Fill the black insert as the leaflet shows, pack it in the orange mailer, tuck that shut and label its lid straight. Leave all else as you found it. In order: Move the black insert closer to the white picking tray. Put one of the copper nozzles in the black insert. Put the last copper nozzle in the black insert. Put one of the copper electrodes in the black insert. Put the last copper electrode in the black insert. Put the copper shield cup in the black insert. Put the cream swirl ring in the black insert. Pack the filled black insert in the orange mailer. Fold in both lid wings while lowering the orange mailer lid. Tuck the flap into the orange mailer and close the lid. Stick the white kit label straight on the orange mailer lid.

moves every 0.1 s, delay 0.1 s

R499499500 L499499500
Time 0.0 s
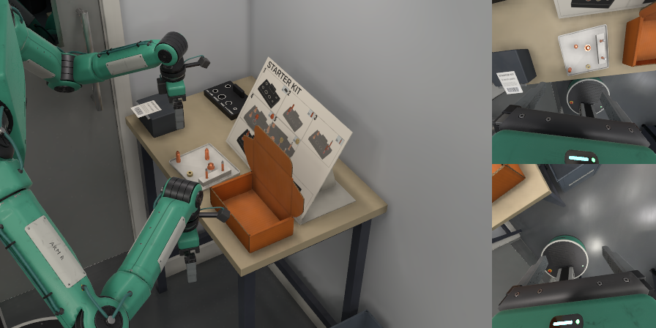C541 R467833546499600499523500403110e432781460 L453813666500600500522500402110e371793693

B501497502
B505490507
B510481513
B515471519
B519463525
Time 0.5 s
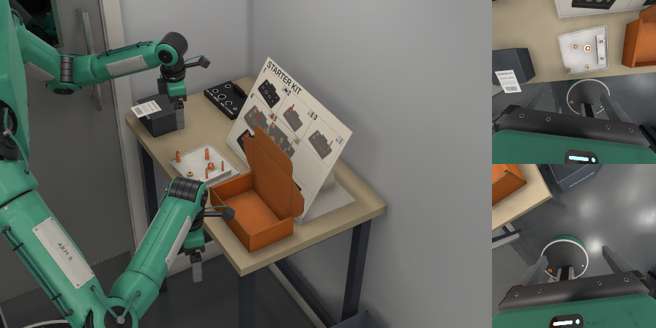C541 R472832545500600499526499403110e437781459 L454813665500600499525499403110e372793690

B523456530
B526450535
B529446538
B530443539
B531442540
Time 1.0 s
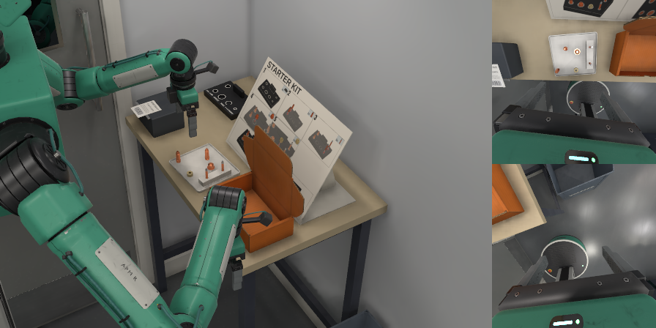C541 R494833539499600499538499407110e469781450 L462813655500600500537500407110e376793671

B530443539
B529445537
B527449535
B524455532
B520462527
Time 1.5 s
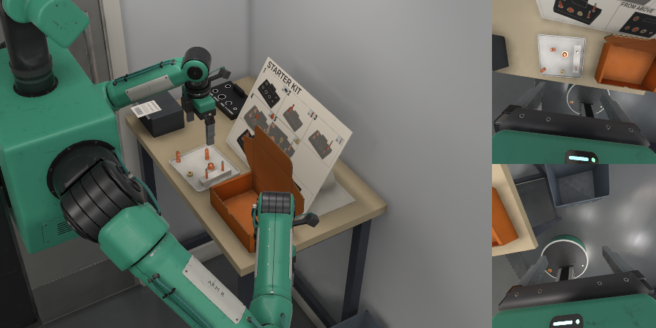C541 R521833536499600499551500414110e509781444 L472813646500600500550500413110e385793650

B515470521
B511478515
B506488508
hold
hold
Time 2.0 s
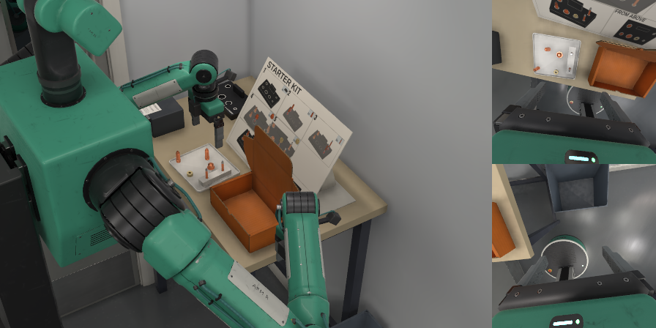C541 R532833536499600499556500417110e528781443 L476813643500600500555500417110e390793640

hold
hold
hold
hold
hold
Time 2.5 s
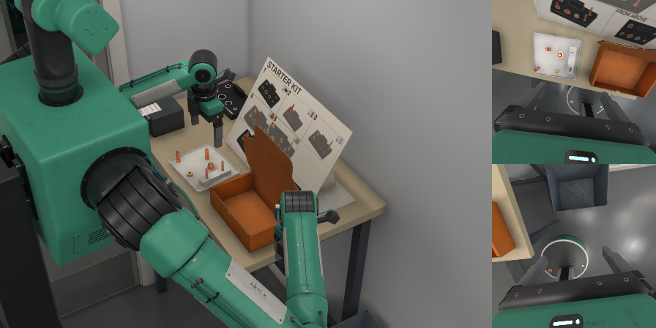C541 R531833536499600499556500417110e528781443 L476813643500600500555500417110e390793640

hold
L500500512501500499464e497488513
L503500526502500497500e491476527
L504500540503500494500e485467533
L505501549505500492500e483469528
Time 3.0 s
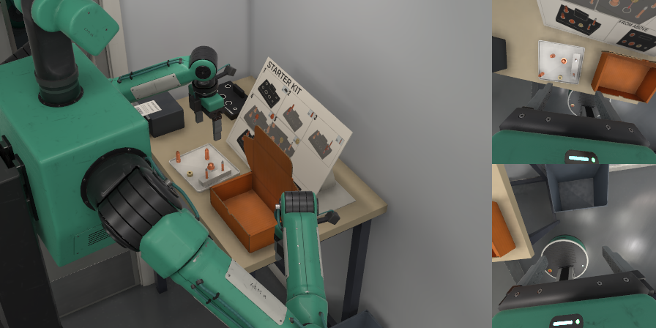C541 R531833536499600499556500417110e528782443 L477813651503600502555500416075e388788645

L506501553506500490500e486479517
L507501553506500490500e490488509
L507500553507500490500
L508499553507500490500e499498501
L507500553506500491500e503501499
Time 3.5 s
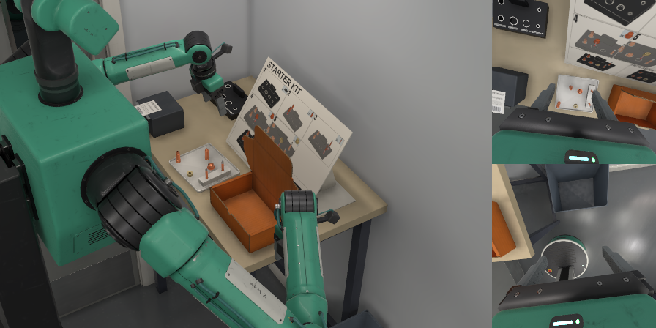C541 R531833536500600499556500417110e528781443 L481814680520597513555500416074e381777655

L507501553506499491500
L507500553506499491500
L507499553506500491500
L507499553507500491500
L507499553507500491500
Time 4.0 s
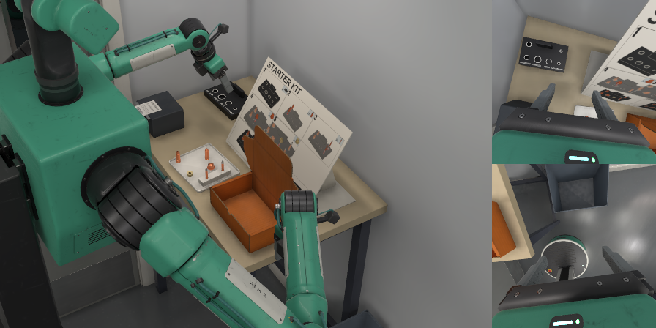C541 R531833536500600499556500417110e528781443 L485815710535591522555499417074e383776656

L507499553507500490500
L507499553507499490500
L506498551507499490500
L506498547507499491500
L504499537505499494500
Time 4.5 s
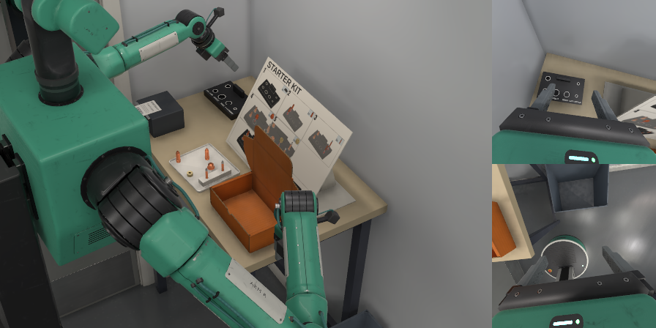C541 R531833536500600499556500417110e528781443 L490816740550580533555499417074e392773658

L503499524503500497500
L502498512502500498500
hold
hold
L499499498
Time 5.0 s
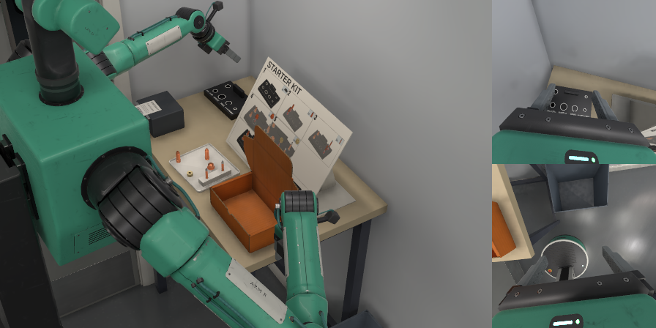C541 R531833536500600499556500417110e528781443 L491816749554576536556500417074e400769659

hold
hold
L500498497
hold
hold
hold
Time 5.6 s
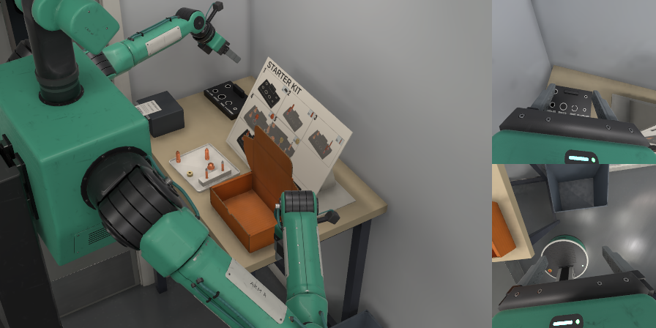C541 R531833536500600499556500417110e528781443 L491816749554576536556500417074e400770659

R500501499 L500500498
R500506499e501508502 L500505498e504505501
R499514499e501516502 L499512499e503513501
R499520499e500521501 L499519499e504518501
R500524499e499521501 L500523499e505520499
R500524499e500521501 L499523498e506520499
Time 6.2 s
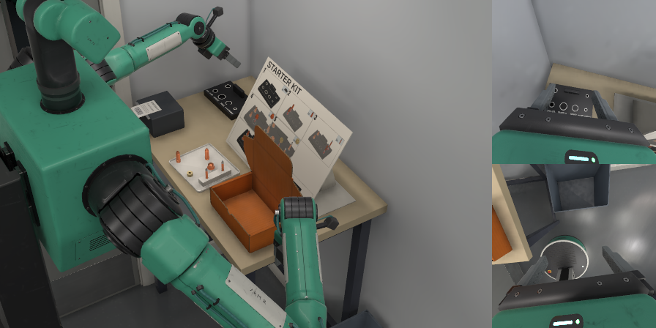C541 R531839536500600499556500417110e528787443 L491822749554576536556500417074e400775659

R500520499e501520501 L499518498e504519500
R499518499e501520501 L499517498e504518501
R499519498e500520501 L500518499e504518500
R500518499e500520501 L500518499e505518500
R500518499e501519502 L500517499e504518500
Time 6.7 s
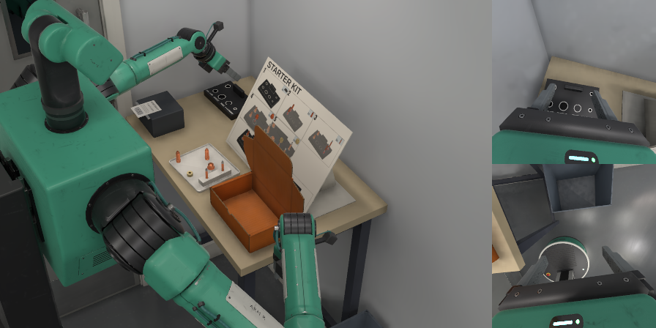C541 R531851536500600499556500417110e528798443 L491834749554576536556500417074e400786659

R500518499e501520502 L499517498e503519500
R500519499e501520501 L499517498e503519500
R499515499e501519502 L499514499e503518501
R499509499e502515502 L499508499e503513501
hold
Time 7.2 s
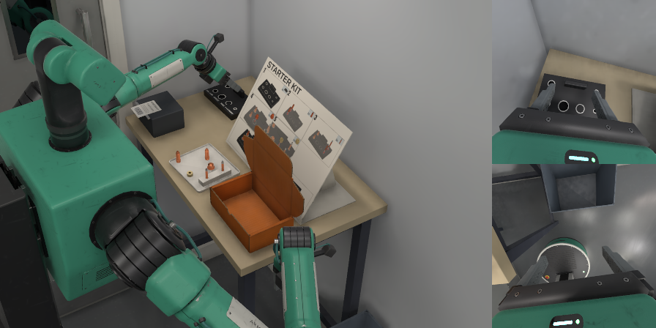C541 R531861536500600499556500417110e528809443 L491844749554576536556500417074e400797659

hold
hold
hold
hold
L505504499
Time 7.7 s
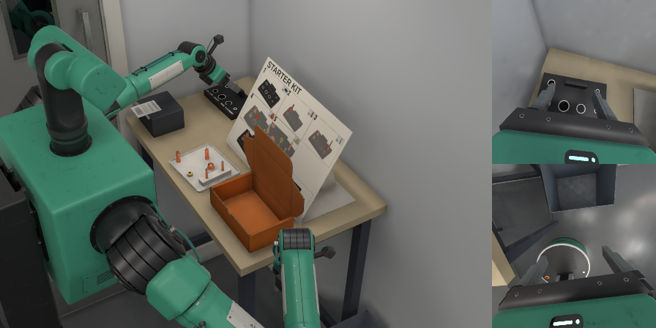C541 R531862536500600499556500417110e528810443 L491845749554576536556500417074e400798659

L509508501
L511511502500501501500
L510511504
R500499499 L508511504
L506508503
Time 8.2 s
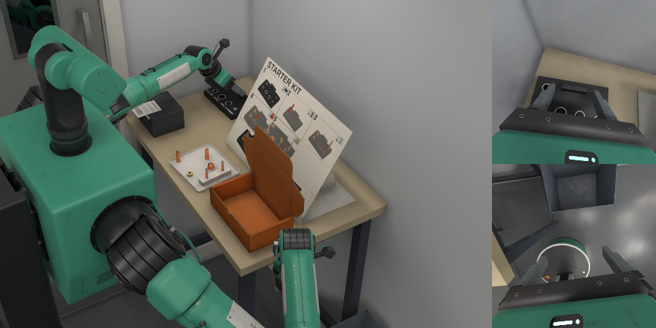C541 R531862536500600499556500417110e528810444 L496850750554577535555500416074e408797659

L503504501
hold
hold
L499498498500499500466
hold
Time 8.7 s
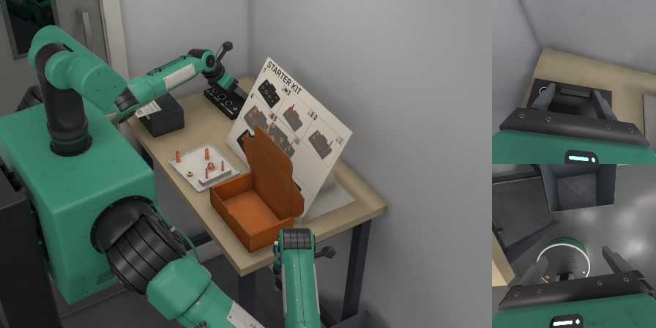C541 R531862536500600499556500417110e528810443 L497853752553577535555500416074e413795659

hold
hold
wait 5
L499497498
hold
hold
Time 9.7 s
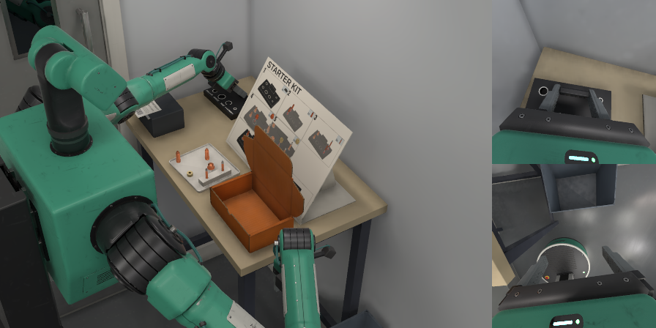C541 R531862536500600499556500417110e528810443 L497853752553577535555500417055e413795658

hold
L498491495501501499500
L496485489
L492488477
L489494465
L483498458
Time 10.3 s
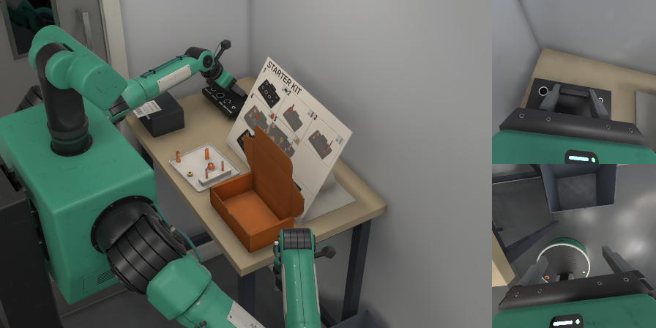C541 R531862536499600499556500417110e528810443 L496849747554576536555500416055e404800658

L479500457
L477501462
L477502469
L481503478
L487504485
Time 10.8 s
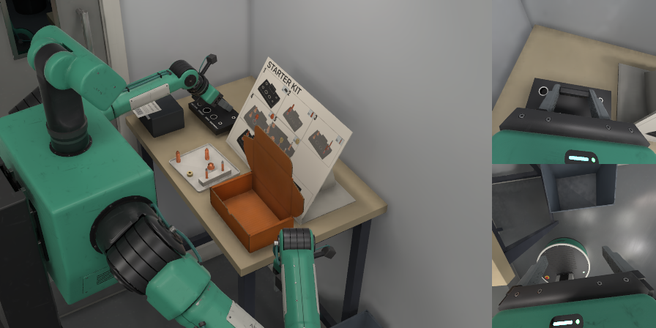C541 R531862536500600499556500417110e528810444 L485849727554576536555500416055e379808653

L493506492
L497508497
hold
L500501499500500500519
hold
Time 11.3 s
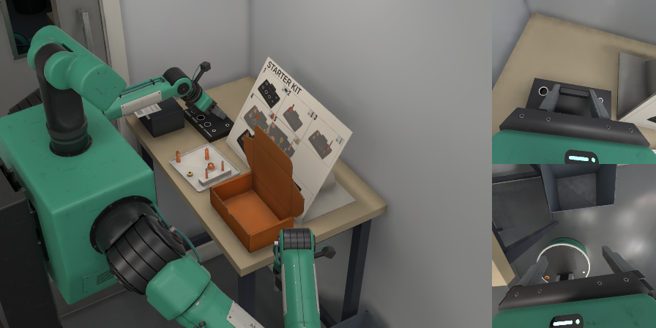C541 R531862536500600499556500417110e528810444 L481852723554576535555500416055e374809651

hold
hold
hold
hold
L499488498
L499477496500500501500
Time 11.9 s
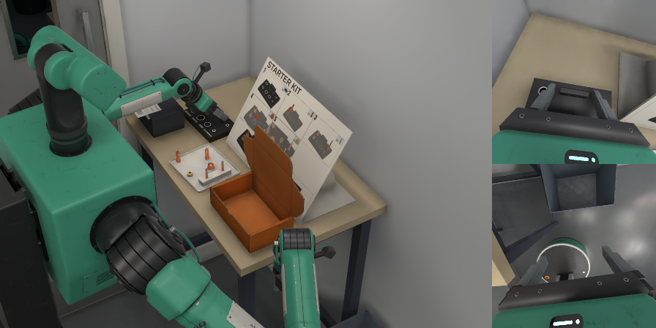C541 R531862536500600499556500417110e528810444 L481852723554576535555500416074e374809651

L498471488499500502500
L497472477498500503500
L496483465494500509500
L494493456490500516460
L493499451487501519460
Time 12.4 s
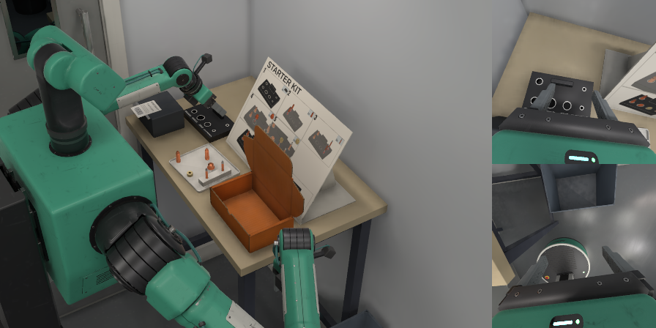C541 R531862536500600499556499417110e528810444 L479841711546583531555500417074e371806653

L492501450486501521460
L491501450486500521477
L491500450486500521500
L492500451487500519500
L494500455490500515500
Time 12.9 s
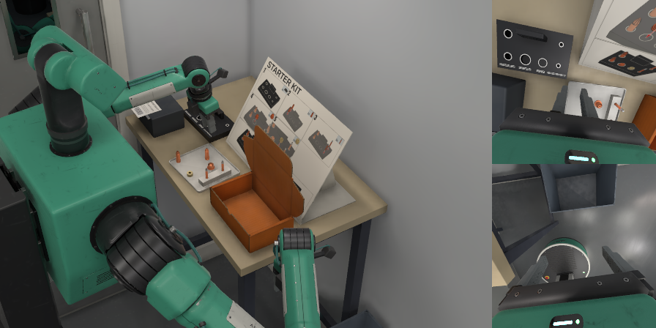C541 R531862536500600499556500417110e528810444 L475841685511599507555500416025e380804656

L496505469494500508500
L498510482
L498508491499500501500
L499502497
hold
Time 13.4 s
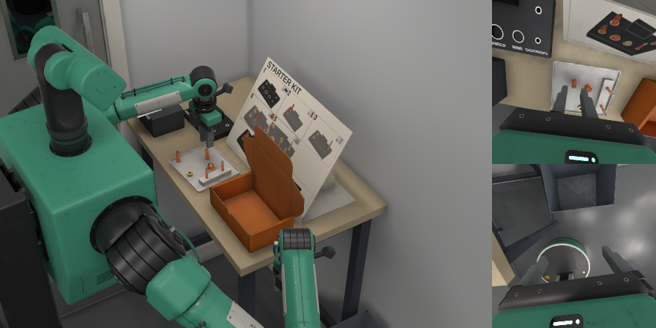C541 R531862536500600499556500417110e528810444 L473844673500600500555500416025e384807654

hold
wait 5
L500499500
hold
hold
hold
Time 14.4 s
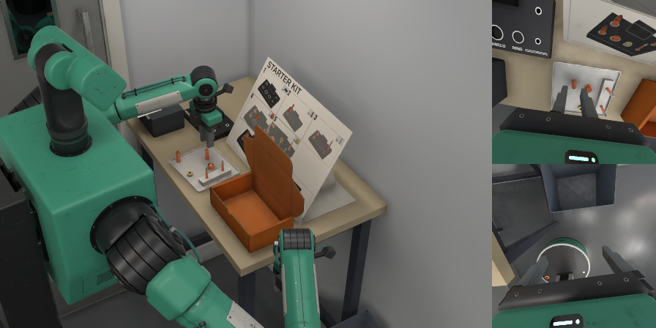C541 R531862536500600499556500417110e528810444 L474844673500600500555500416025e384807654

L499510499
L499520499
L500522499
L500518499
L499510499
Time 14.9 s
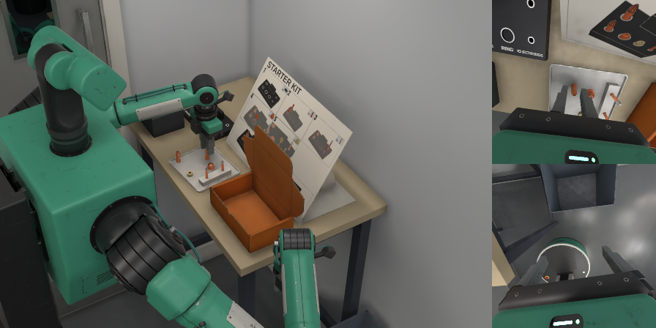C541 R531862536500600499556500417110e528810444 L474852673500600500555500416025e384809652

hold
L499499500
L500499500500500500482
L500499499
hold
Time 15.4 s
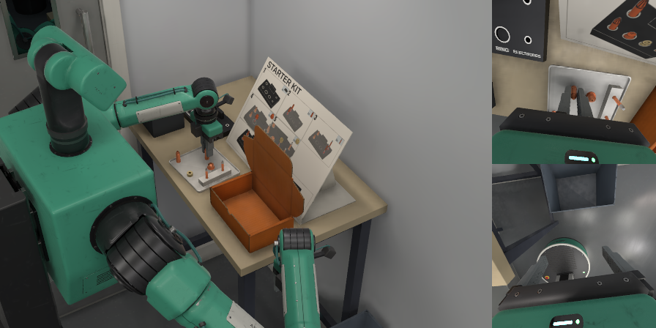C541 R531862536500600499556500417110e528810444 L474854673500600500555500416012e384810652

L499499499
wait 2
L499488500
L499476501
L499467508
L499465517
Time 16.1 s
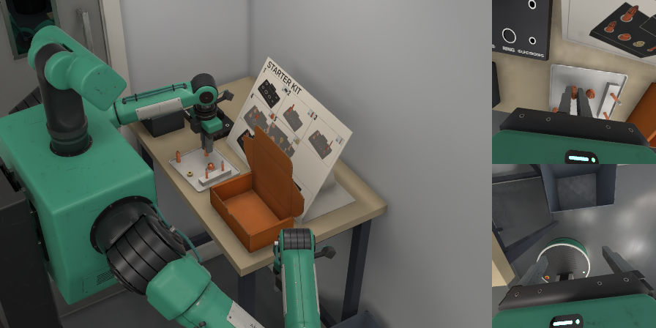C541 R531862536499600499556500417110e528810444 L473849673500600500555500416011e384808653

L498473531
L497483543
L497491548
L498497549
L498499549
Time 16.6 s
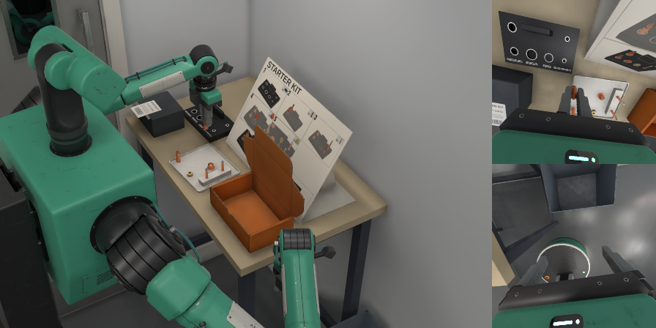C541 R531862536500600499556500417110e528810444 L473838692500600499555499416011e388800659

L497498549
L497498549
L497499549
L498502548502500499500
L498505544
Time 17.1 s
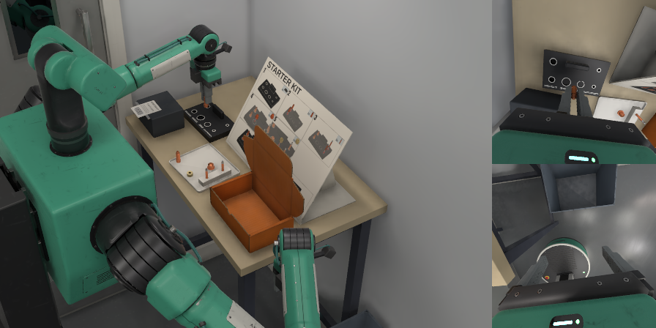C541 R531862536500600499556500417110e528810444 L472838720500600499555499416011e399791664

L498511530
L499516517
L499518507
L500515501
L500509498
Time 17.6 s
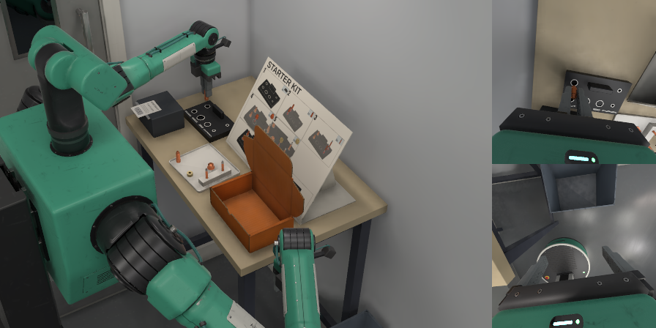C541 R531862536500600499556500417110e528810443 L471845735500600500555500416011e410785664

hold
L499499499
hold
hold
hold
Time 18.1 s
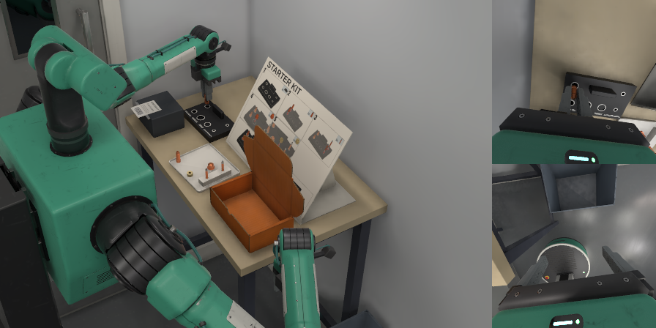C541 R531862536500600499556500417110e528810443 L471848735500600500555500416011e411786664

hold
L499498498
L499497497
hold
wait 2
L500499499
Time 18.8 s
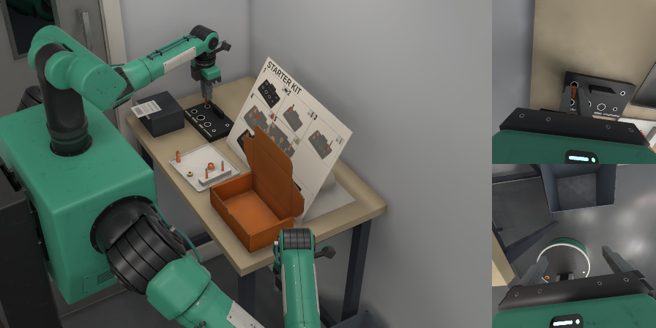C541 R531862536500600499556500417110e528810443 L471848735500600501555500416011e410786664

hold
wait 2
L500499498
L501501498
L501504498
L500506499
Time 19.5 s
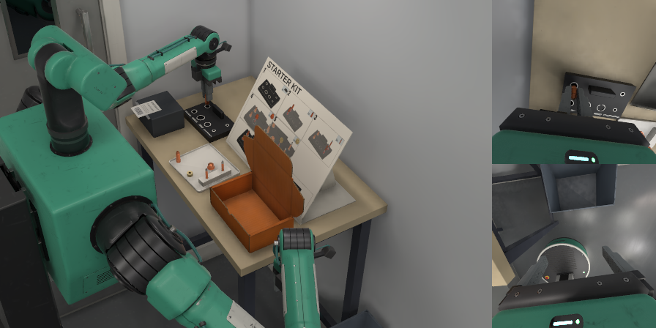C541 R531862536500600499556500417110e528810443 L472848735500600500555500416011e411786664

L499506499
L499504498
hold
hold
hold
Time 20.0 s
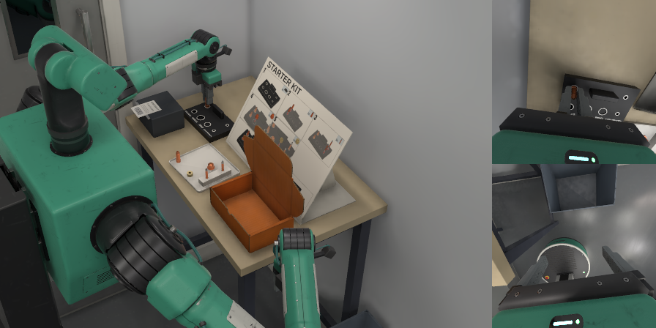C541 R531862536500600499556500417110e528810443 L472851735500600500555500416011e412787663

L500503499
L500507499
L499508498
L499506498
hold
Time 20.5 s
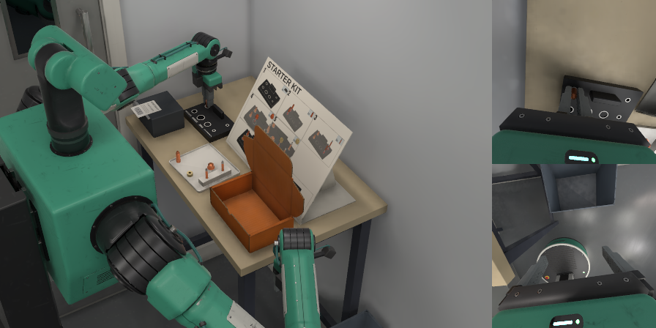C541 R531862536500600499556500417110e528810443 L472854735500600500555500416011e413787663

L499501499
hold
hold
L499500498500500500510
L499499498
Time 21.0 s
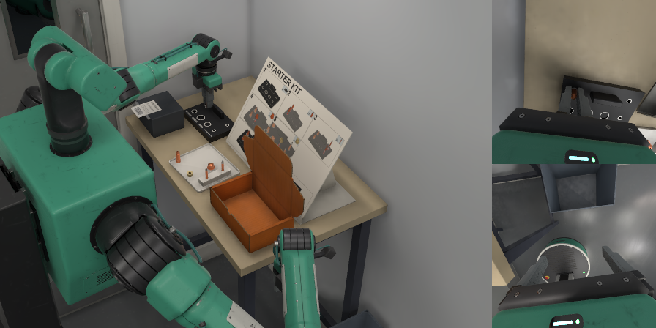C541 R531862536500600499556500417110e528810444 L472855735500600500554500416011e414787662

hold
L499497499
hold
hold
hold
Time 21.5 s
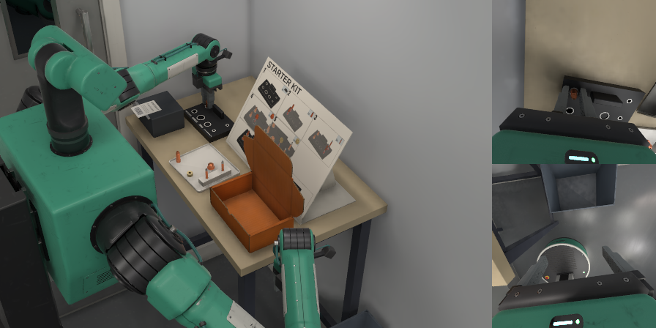C541 R531862536500600499556500417110e528810443 L472855735500600500554500416021e414787662

hold
L499487497
L498476494
L494473482
L490476468e461513502
L487485457e456515499
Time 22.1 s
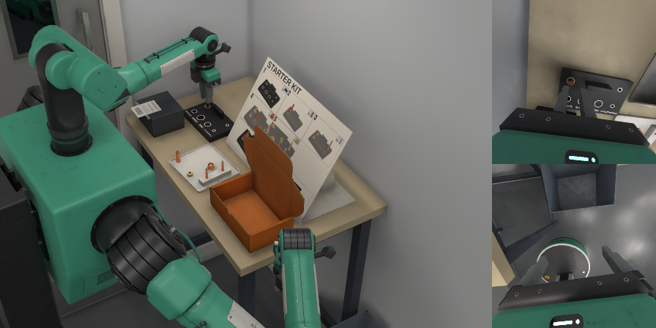C541 R531862536499600499556500417110e528810443 L470846730500600501555501416021e407789663

L485495451499500500504
L485499449
L485500449
L485500448499500501500
L484500448
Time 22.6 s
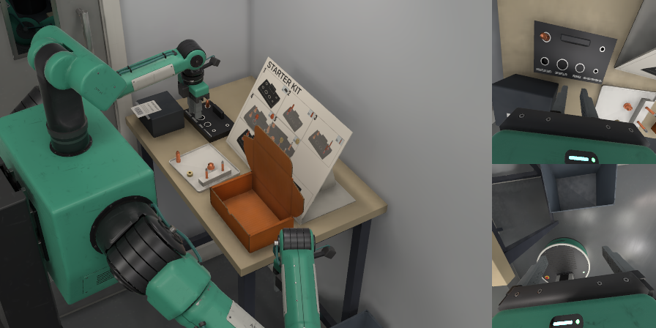C541 R531862536499600499556500417110e528810444 L462843704500600501555501416025e382797661

L484500449
L485501449
L486501450
L486502454
L490507468
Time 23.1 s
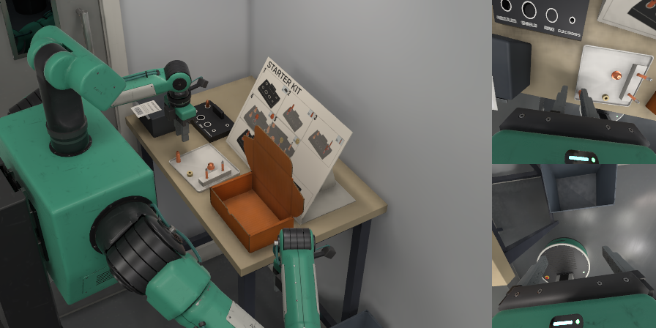C541 R531862536499600499556500417110e528810444 L454844677500600501555501416025e365800656

L495511481
L498508491
hold
hold
hold
hold
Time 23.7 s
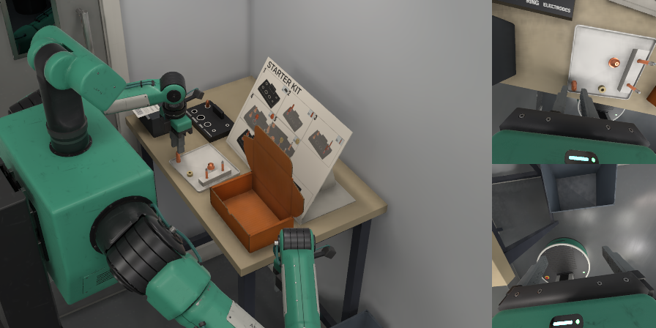C541 R531862536500600499556500417110e528810444 L452847670500600500555500416025e361802654

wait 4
L500500500
hold
hold
hold
L499506498
L499513498
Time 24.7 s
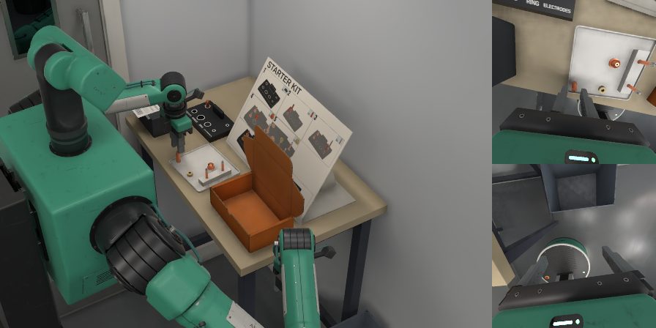C541 R531862536500600499556500417110e528810444 L452847670500600500555500416025e361802654

L500515498
L500513499
L499508499
L499502499
hold
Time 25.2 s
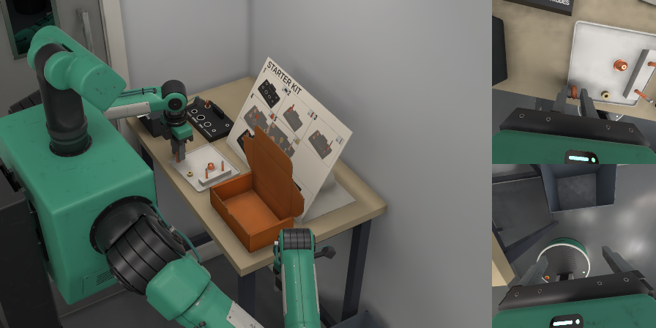C541 R531862536500600499556500417110e528810444 L452854670500600500555500416025e361804652

L500499499500500500482
hold
hold
hold
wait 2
L499487499
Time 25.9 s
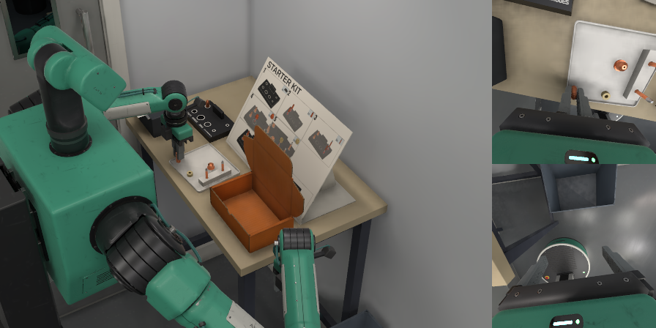C541 R531862536500600499556500417110e528810444 L452854670500600500555500416011e361804652

L499475501
L500465506
L502461514
L504466527
L505476539
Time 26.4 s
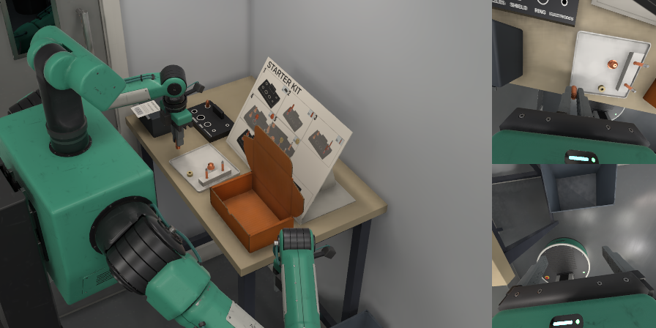C541 R531862536500600499556500417110e528810444 L453841673500600500555500416011e362799656

L506487546
L507495548
L507498549
L507498550
L507499550501500499500
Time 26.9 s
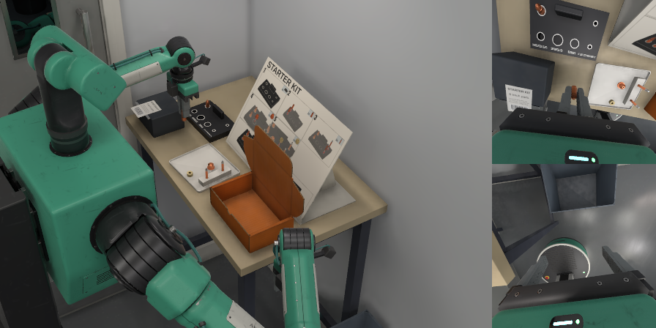C541 R531862536500600499556500417110e528810444 L456835698499600499555499416011e373795661

L507501549
L507508545
L506516539
L503521526
L502522513
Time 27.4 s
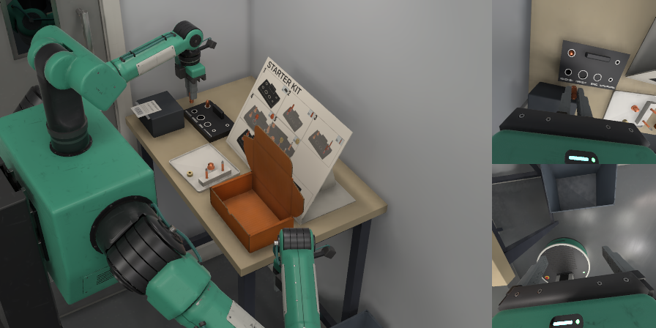C541 R531862536500600499556499417110e528810444 L460839724500600499555499416011e390791665

L500520505
L500517500
L499509499
L499502498
hold
